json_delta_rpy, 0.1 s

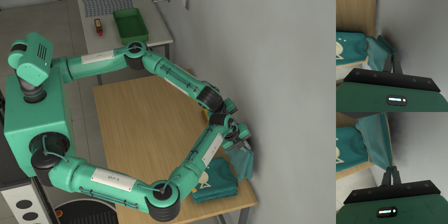R 794 -248 301, 57 0 -82, 82 -1 57, 7. L 799 -107 301, 57 0 -82, 82 -1 57, 6. Base. Camera 265 -1108 1438, 18 70 -69, 96 -27 -3

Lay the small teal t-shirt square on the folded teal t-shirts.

{"right": {"position": {"x": 2.7, "y": 0.0, "z": -3.2}, "grip": 0.05}, "left": {"position": {"x": 3.0, "y": 0.1, "z": -3.5}, "grip": 0.04}}
